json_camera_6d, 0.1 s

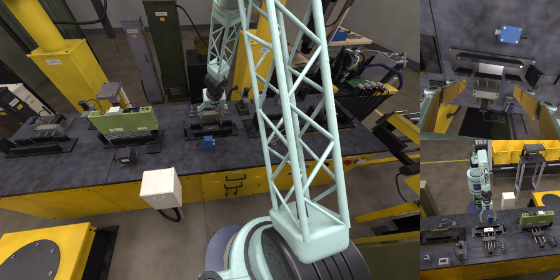R 12 -179 1021, -5 29 96, -99 10 -8, 140. Camera 898, 0 -62 -78
{"arm": {"position": [0.012, -0.179, 1.021], "rotation": [0.120, 0.951, -0.285, -0.992, 0.101, -0.081], "gripper": 0.140}}

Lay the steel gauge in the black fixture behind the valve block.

{"done": true}
